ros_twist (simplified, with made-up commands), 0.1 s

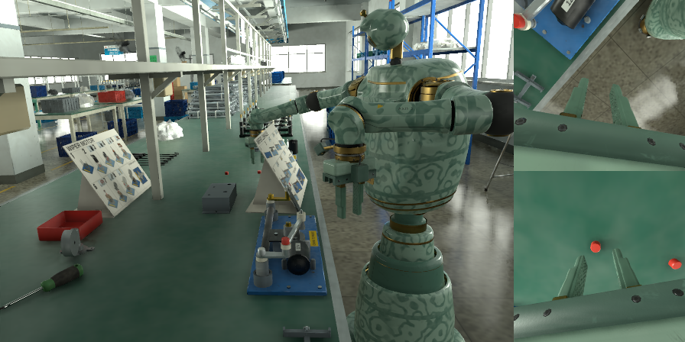R 430 -636 63, 2 2 -100, 97 26 2, 38. L 414 443 181, -1 1 -100, -96 -26 1, 33. Base. Camera 760 1255 500, -16 -96 -25, -98 18 -4

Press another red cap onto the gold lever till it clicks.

right_twist: {linear: {x: 0.000, y: 0.000, z: 0.000}, angular: {x: 0.00, y: 0.00, z: 0.00}}
right_gripper: {position: 0.038}
left_twist: {linear: {x: 0.000, y: 0.000, z: 0.000}, angular: {x: 0.00, y: 0.00, z: 0.00}}
left_gripper: {position: 0.033}
cmd_vel: {linear: {x: 0.000, y: 0.000}, angular: {z: 0.00}}
